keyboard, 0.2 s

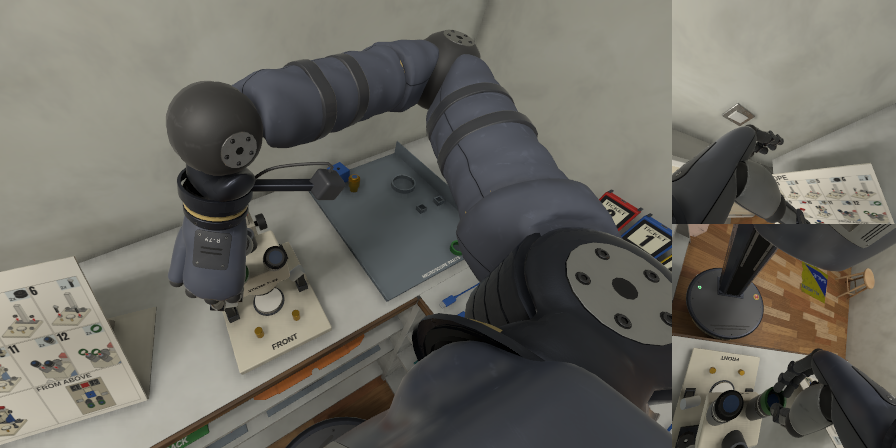R -139 360 214, -23 86 46, -11 45 -89, 14, tips 15 33 124, 23 61 125, 6 62 125, -10 40 65, -21 39 59. L -475 201 176, 0 100 0, 65 0 -76, 96, tips 15 12 123, 21 -106 124, 4 -106 125, -13 -107 122, -28 -104 102. Base. Head -40 50. Camera 644, 0 77 64, 100 0 0

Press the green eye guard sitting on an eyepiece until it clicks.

R> f1 w1 z3 little 0 0 1
